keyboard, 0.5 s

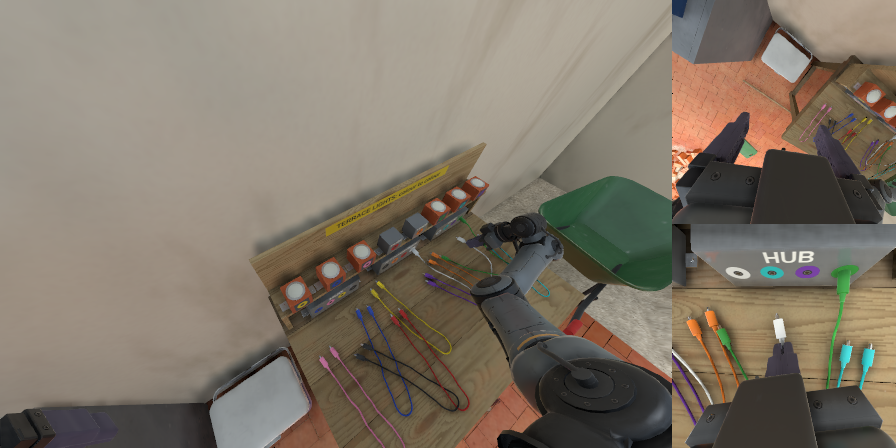R 525 732 475, -29 92 28, 71 1 70, 2. L -265 301 -67, 0 100 0, 53 0 85, 94. Base. Camera 779, 0 79 62, 100 0 0

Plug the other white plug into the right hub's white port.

R> f28 s7 z21
